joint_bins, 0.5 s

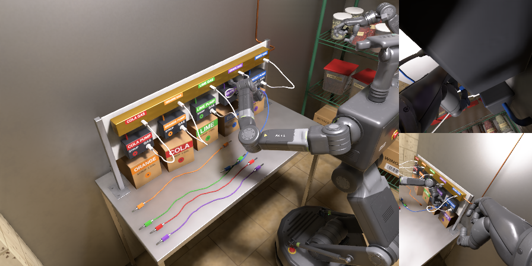R joints 125 87 -73 110 124 -73 7, 338 -310 459, 21 42 -88, 78 47 41, 18, tips 17 24 106, 17 70 108, 6 44 74, -10 40 66, -21 39 59. L joints 71 28 -58 81 95 -65 145, 573 -12 216, 21 -98 -5, -1 -5 100, 1, tips 14 -36 104, 18 -60 108, 7 -45 62, -10 -43 56, -22 -42 51. Torso joints 309. Base. Camera -329 1114 1103, 61 -46 -64, -65 -76 -6

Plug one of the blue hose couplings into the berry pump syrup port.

128 128 128 128 128 128 128 48 128 128 128 128 128 128 128 128 128 128 128 128 128 128 128 130 125 129 121 129 126 124 0 128 128 128 128 128 128 128 128 128 128 128 128 128 128 128 128 128 128 128
